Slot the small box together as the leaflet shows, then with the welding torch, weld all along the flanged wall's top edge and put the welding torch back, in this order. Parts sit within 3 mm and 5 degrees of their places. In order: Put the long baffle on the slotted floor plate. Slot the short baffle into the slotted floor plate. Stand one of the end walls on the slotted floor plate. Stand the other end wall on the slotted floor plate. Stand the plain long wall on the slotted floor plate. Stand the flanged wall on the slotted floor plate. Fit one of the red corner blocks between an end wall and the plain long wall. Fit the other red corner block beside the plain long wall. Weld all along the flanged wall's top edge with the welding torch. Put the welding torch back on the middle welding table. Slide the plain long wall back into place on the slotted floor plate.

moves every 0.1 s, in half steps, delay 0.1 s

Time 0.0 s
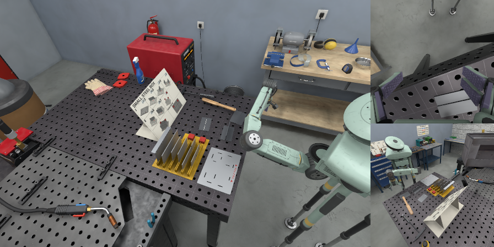C546 R612739487500600500428500430120e573705410

hold
R500496500
R500486500e500486500
R500478500e500478500
R500482500e500480500
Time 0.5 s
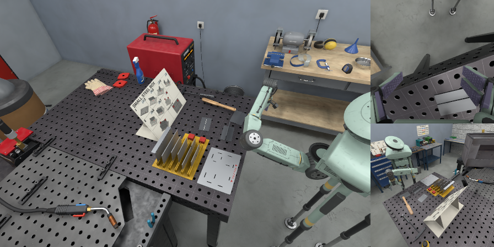C546 R612737487500600500428500431120e573704410

hold
hold
hold
hold
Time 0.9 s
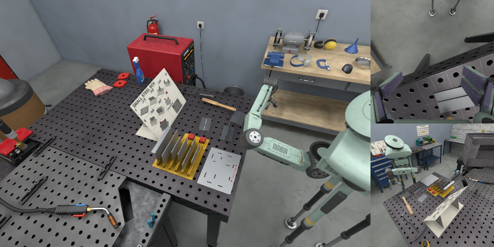C546 R612736487500600500428500431120e573702410

hold
R502500503502502499500
R509498513507508500500
R520496528514518500500e501502509
R533492543522528499500e502502513
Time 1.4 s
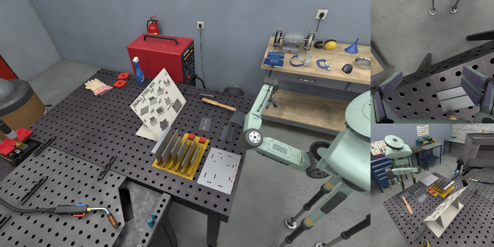C546 R613735489500600504425503434120e573702411

R544484555530538501500e503506518
R557476565538546502500e504510522
R574466575547556503500e504514526
R588450582555566505500e505514528
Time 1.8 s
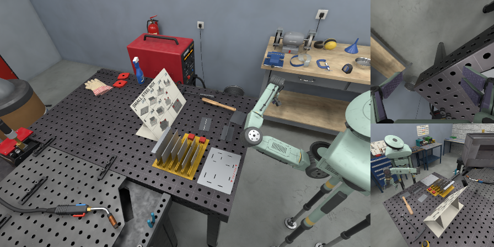C546 R624731502504596527409514462120e573703415

R603432581563572509500e508516531
R618412575572576515500e508518536
R634390567583580519500e510520537
R639368553591576521500e510518535
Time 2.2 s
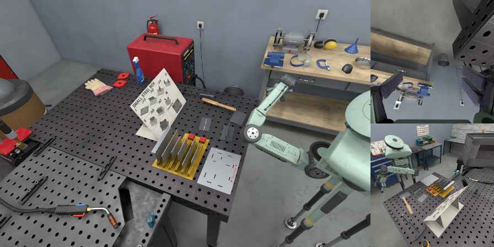C546 R647715519521575562403508523120e575706422

R624360536592562518500e511508526
R599362528586544510500e508500514
R572372525576530500500e506486501
R546388523562520490500e502478489
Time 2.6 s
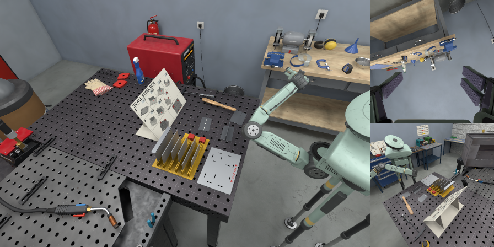C546 R671687527544532584420471553120e578707428

R532402517552516487500e500474483
R527414507549518489500e502472482
R528422495548522498500e502472482
R529424482555522512500e505474487
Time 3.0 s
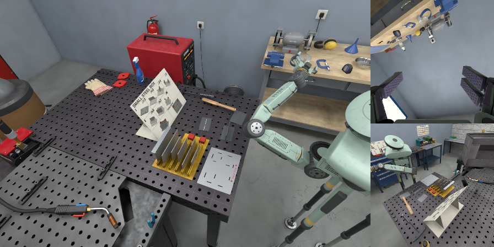C546 R679666530557497582426455550120e579700426

R530420473567518528500e507476493
R529422469571512540500e509480499
R524430468571504545500e510486503
R521442470566500541500
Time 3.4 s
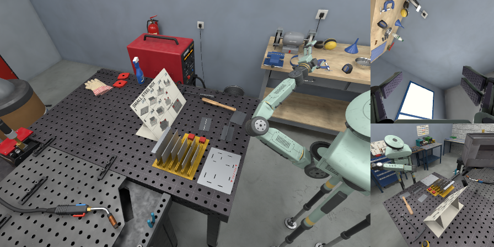C546 R686649524570476568446420527120e581693423

R519454474557498535500
R516464478547496531500
R513474483536496523500
R509482489526498516500
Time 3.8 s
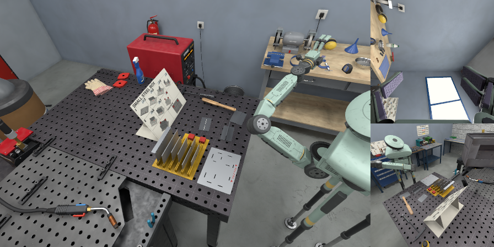C546 R689640519576470558470405490120e583690424

R504492495513500508500
R500498497504500502500
hold
hold
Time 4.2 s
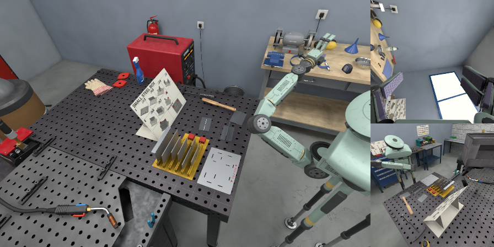C546 R690639518577469556476405481120e583690424

hold
R502500499501502502500
R510500490506504505500
R523500476515506511500
R537504459524512520500
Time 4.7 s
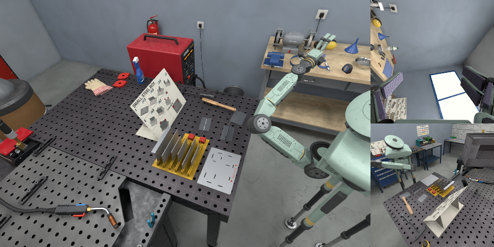C546 R691639517578470554477405480120e583690424

R548508443534518527500
R558516429544522535500
R562530419551526540500
R563546406558530547500
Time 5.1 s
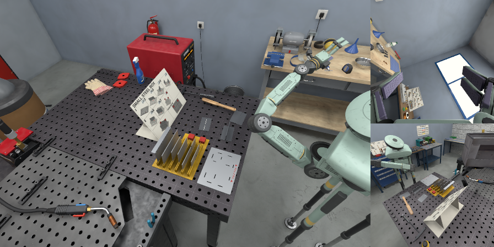C546 R701640506589475538492409458120e584689426

R555564399564536552500
R547584397570540556500
R531600406571544558500
R512618410574548562500
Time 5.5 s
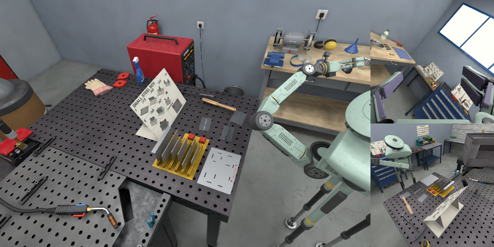C546 R713654485600500507506438422120e587687428

R488626425573550564500
R466624443567552565500e518486514
R448620461562552566500e522486516
R430612478558552567500e519486513
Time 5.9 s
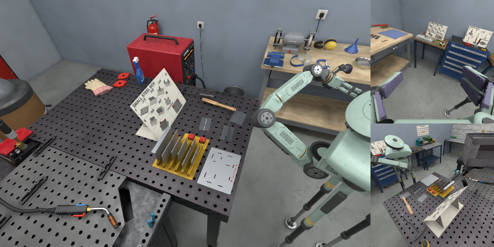C546 R712680468587547485490488401120e590685430

R418594492549548565500e521484512
R409574504544544565500e520484510
R409554511535540559500e519486509
R413536516528536556500e519484509
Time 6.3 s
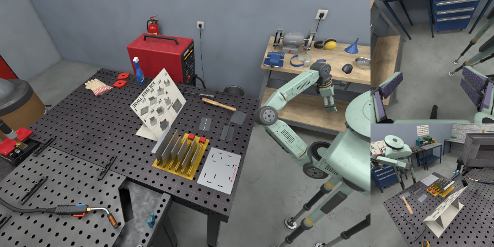C546 R695700466549586487455512411120e593683432

R421520517522528548500e516486508
R432510515517522542500e513488505
R444504511513516535500e511492505
R460500509509512526500e511492505
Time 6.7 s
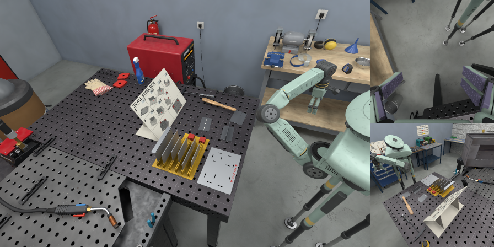C546 R677706469514599496433507426120e595681434

R475498506504508517500e507494503
R490500503501502509500
R497500500
R500500500
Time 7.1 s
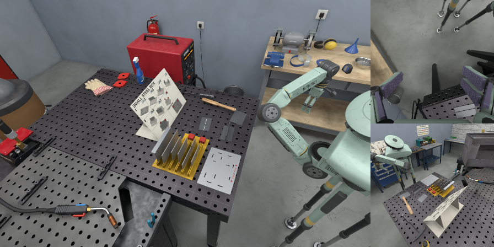C546 R671706470501600500428500431120e596681434

hold
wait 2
B501503500
B501506500
B501509500
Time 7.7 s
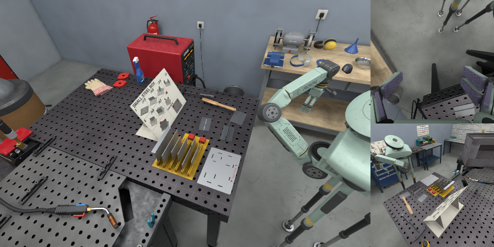C546 R671706470500600500428500430120e596680434

B502511501
B503514501
B503517501
B504520501
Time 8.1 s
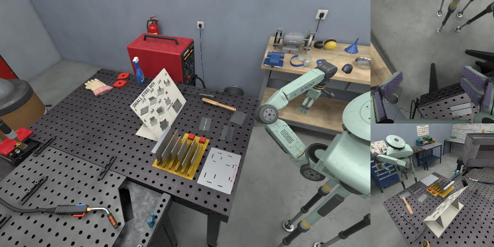C546 R666706467500600500428500430120e592680431

B504522501
B505525501
B505527501
B505529501
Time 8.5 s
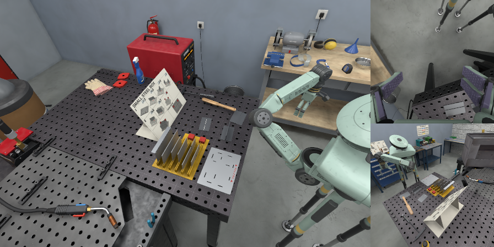C546 R657706461500600500429500430120e584680426

B506531501
B506533502
B507536502
B507538502
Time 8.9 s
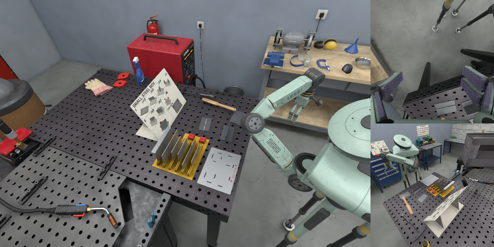C546 R645706454500600500429500430120e572680418

B507539502
B507540502
B508542502
B508543502
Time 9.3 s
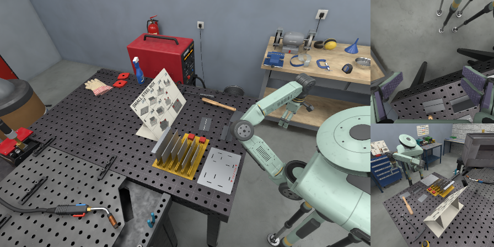C546 R630706443500600500429500429120e557680408

B508544502
B508545502
B508544502
B509545502
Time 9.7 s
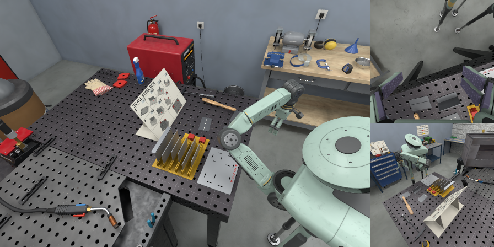C546 R613706432500600500430500429120e541680396

B509546502
B509547502
B508546502
B508544502
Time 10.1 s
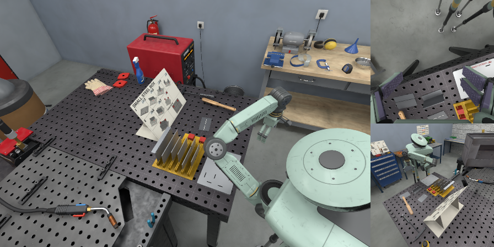C546 R595706420500600500430500428120e524680384

B508544502
B508544502
B508545502
B508542502
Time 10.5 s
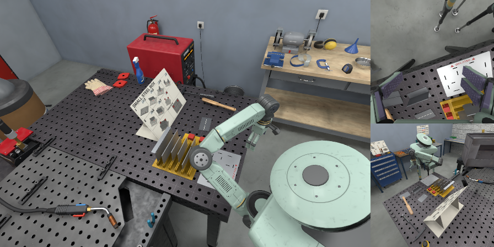C546 R579706409500600500431500428120e507680372

B508540502
B508540502
B507539502
B507538502
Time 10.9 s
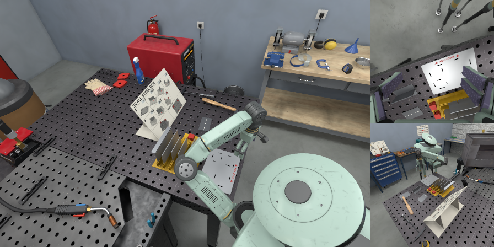C546 R563706398500600500431500428120e492680361

B506535501
B506533501
B506531501
B506529502
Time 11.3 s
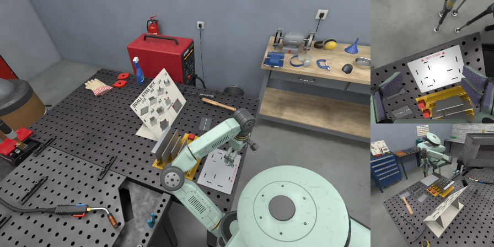C546 R550706389500600500431500427120e478680351

B505527502
B504524501
B504522500
B504519501
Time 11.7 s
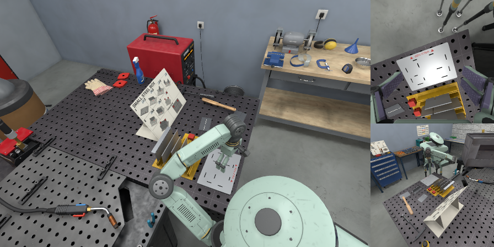C546 R540706382500600500432500427120e468680343

B503516501
B502514501
B502511500
B502508500
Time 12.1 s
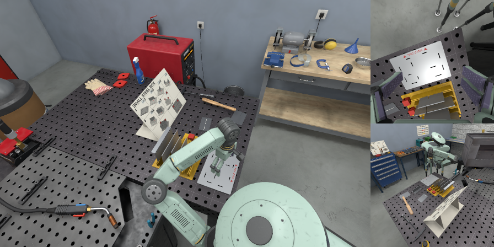C546 R534706378500600500432500427120e462680339

B501506500
hold
hold
hold
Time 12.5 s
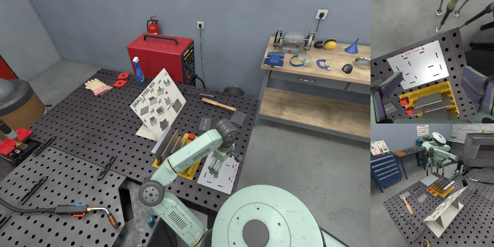C546 R533706377500600500432500427120e460680337

hold
hold
R487502512500482500460
R473504527500460500460e492506496
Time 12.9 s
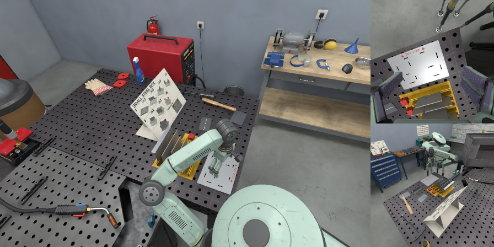C546 R533706377500600500433500426120e460680337

R462506540500444500460e489512498
R455508547500434500460e491500487
R452508549500428500460e492500489
R451506548501426502460e493506497
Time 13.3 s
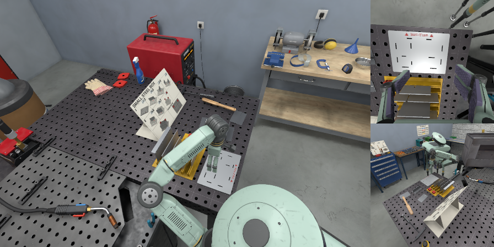C546 R524707386500600499471500404093e458681335

R450508551501428502460
R448508552501426502460e498502497
R452506549501428502460e496508505
R453508548501428502460e501500502
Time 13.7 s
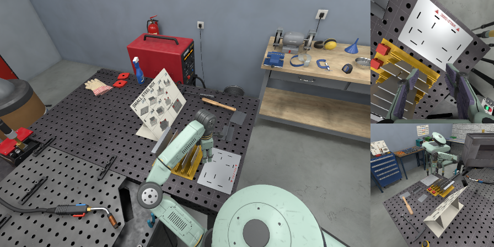C546 R513709397500600499527499404056e457682335

R452508549501428502463e502504506
R452508549503428500500e499512513
R448516552503428500500e500508510
R449524549500432500500
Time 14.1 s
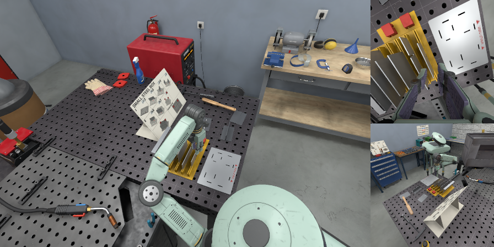C546 R502711408500600500573500432020e457683337

R456536539500450500500
R467544526501470502500
R482532513501486502500
hold
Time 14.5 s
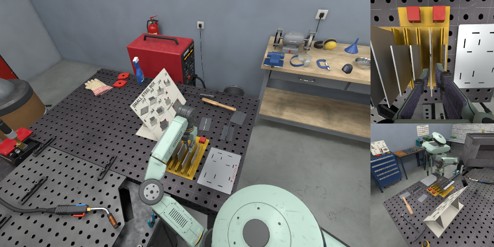C546 R493719415500600499592500460015e457685338

hold
hold
R500522500
R499546498
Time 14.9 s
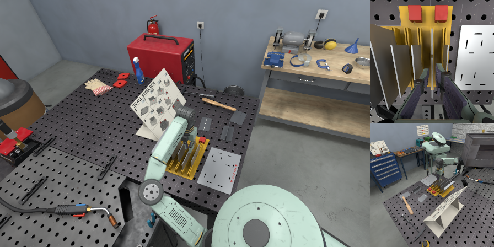C546 R493719415500600500592500460015e456685338

R497554500
R498546501500500500485
R500528500
hold
